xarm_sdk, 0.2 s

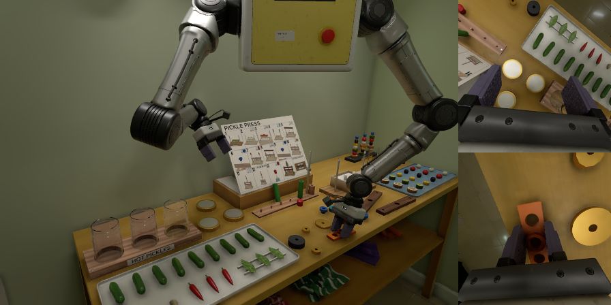R -24 -207 22, -14 31 -94, 91 41 0, 30. L 93 214 279, -35 -51 -79, -84 55 2, 94. Base. Camera -874 232 594, 95 -5 -31, -5 -100 0
right.set_servo_cartesian([-23.5, -206.6, 22.1, -179.9, -20.1, 113.9])
right.set_gripper_position(274)
left.set_servo_cartesian([92.6, 214.1, 279.5, 178.5, -38.0, -122.4])
left.set_gripper_position(850)
base.move(0.0, 0.0, 0.0)

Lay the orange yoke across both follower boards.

right.set_servo_cartesian([-17.6, -210.8, 44.3, -179.9, -20.1, 113.9])
right.set_gripper_position(0)
left.set_servo_cartesian([92.6, 213.9, 279.5, 178.5, -38.0, -122.5])
base.move(-0.1, 0.1, 0.0)
